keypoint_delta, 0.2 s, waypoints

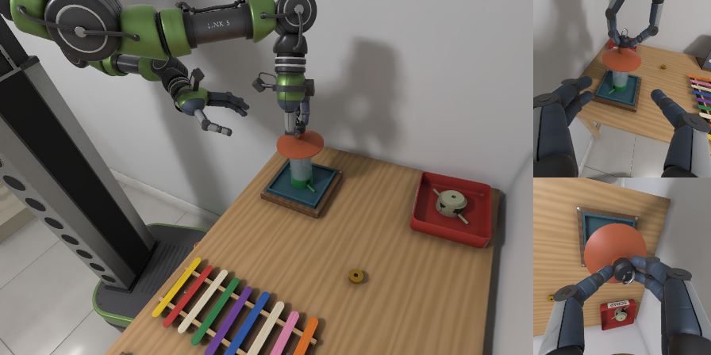R 22 400 588, 8 97 23, 31 -24 92, 22, tips 0 -19 144, 12 20 146, -12 20 146. L -132 399 646, 86 41 -31, -33 -1 -94, 82, tips 0 50 145, 12 -49 147, -12 -49 146. Base. Camera 606, -9 68 73, 99 13 0

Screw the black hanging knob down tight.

R486499511518496502535504456t500527487i500478491m500478491 L500500500499500496502500505t500500500i500500500m500500500 B500500500
